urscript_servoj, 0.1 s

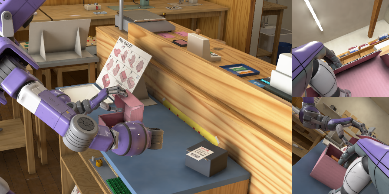R joints 70 46 -54 62 139 -75 -101, 506 -182 855, 3 58 -82, 2 82 58, 60, tips 15 9 124, 21 84 125, 4 85 125, -13 85 121. L joints 57 27 -74 102 -79 -58 113, 542 -22 950, 91 -29 -30, -31 1 -95, 52, tips 15 -16 124, 21 -82 125, 6 -84 124, -13 -83 122. Torso joints 432. Base. Camera -127 -1604 1670, 41 83 -37, 90 -43 3
servoj([1.2152, 0.8020, -0.9505, 1.0823, 2.4208, -1.3004, -1.7679]) # right
rq_move(96) # right
set_thumb([0.015, 0.009, 0.124]) # right
set_index([0.021, 0.084, 0.125]) # right
set_middle([0.004, 0.085, 0.125]) # right
set_ring([-0.013, 0.085, 0.121]) # right
servoj([0.9924, 0.4788, -1.2939, 1.7861, -1.3707, -1.0186, 1.9672]) # left
rq_move(117) # left
set_thumb([0.015, -0.016, 0.124]) # left
set_index([0.021, -0.082, 0.125]) # left
set_middle([0.006, -0.084, 0.124]) # left
set_ring([-0.013, -0.083, 0.122]) # left
set_torso([0.432])
set_base([0.000, 0.000, 0.0000])

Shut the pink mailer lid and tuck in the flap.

servoj([1.2173, 0.7957, -0.9614, 1.0720, 2.4042, -1.2957, -1.7654]) # right
rq_move(136) # right
set_thumb([0.015, 0.010, 0.124]) # right
set_index([0.020, 0.079, 0.125]) # right
set_middle([0.004, 0.078, 0.125]) # right
set_ring([-0.013, 0.084, 0.122]) # right
servoj([0.9901, 0.4969, -1.2804, 1.8605, -1.1955, -1.0043, 1.8505]) # left
rq_move(133) # left
set_index([0.021, -0.075, 0.126]) # left
set_middle([0.005, -0.078, 0.125]) # left
set_ring([-0.013, -0.073, 0.122]) # left
